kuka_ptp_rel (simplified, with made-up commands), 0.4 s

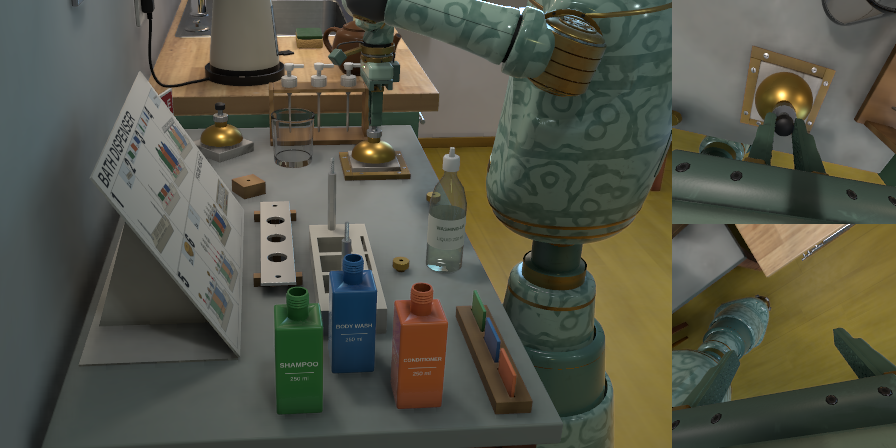R joints 50 126 -28 137 156 -106 57, 215 -410 262, 1 0 -100, 0 -100 0, 110. L joints 110 2 -110 95 -98 83 -96, 387 -46 110, 0 0 -100, 35 -94 0, 20. Torso joints 410. Base. Camera 106 1564 651, 20 -88 -43, -97 -22 1

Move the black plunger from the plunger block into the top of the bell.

R: PTP_REL {A1 -0.32, A2 -0.21, A3 0.17, A4 -0.21, A5 -0.08, A6 -0.03, A7 0.07}
L: PTP_REL {A1 -0.98, A2 -0.14, A3 -0.67, A4 -0.28, A5 -0.58, A6 -0.79, A7 0.30}
L: GRIP(1.1)
